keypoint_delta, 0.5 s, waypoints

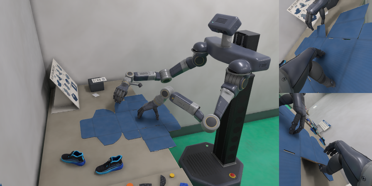R -151 772 1367, -34 78 -53, -5 -58 -81, 47, tips 15 16 124, 21 78 125, 4 78 125, -12 78 122, -27 80 109. L 44 822 1251, -2 100 -1, 95 2 -32, 96, tips 15 12 122, 21 -106 124, 4 -108 124, -13 -107 122, -28 -104 102. Base. Camera 816, -1 46 89, 100 2 0

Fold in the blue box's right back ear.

R519477415500506529499526527t502503500i500500500m500500500r500500500l500500500 L499513499499498503512503499t502496502i500500500m501505503 B500500500
